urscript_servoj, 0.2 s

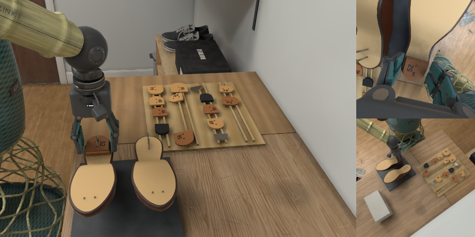R joints 166 37 16 134 -51 -54 126, 503 -259 135, 0 0 -100, -99 -17 0, 64. Torso joints 443. Base. Camera 694 -889 655, -1 82 -58, 100 3 3
servoj([2.9007, 0.6474, 0.2832, 2.3461, -0.8901, -0.9452, 2.2046])
rq_move(109)
set_torso([0.443])
set_base([0.000, 0.000, 0.0000])

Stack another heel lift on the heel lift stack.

servoj([2.9101, 0.6484, 0.2853, 2.3418, -0.8795, -0.9563, 2.1971])
set_base([0.000, 0.000, -0.0001])
